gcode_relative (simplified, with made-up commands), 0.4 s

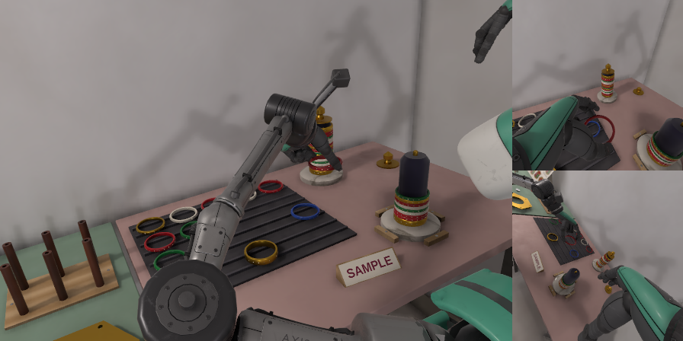R 420 -198 365, 0 -1 -100, 87 50 -1, 96, tips 15 -12 123, 21 106 124, 4 106 125, -13 107 122, -28 104 102. L 578 97 191, 1 -58 -82, -99 7 -7, 65, tips 18 -14 126, 24 -97 126, 3 -92 125, -10 -40 66, -21 -39 59. Base. Camera -43 504 507, 84 -35 -41, -41 -91 -9

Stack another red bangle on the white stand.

T2 G91 G1 X-29.8 Y-88.3 Z14.9 A-0.5 B0.2 C-10.6 S49.8
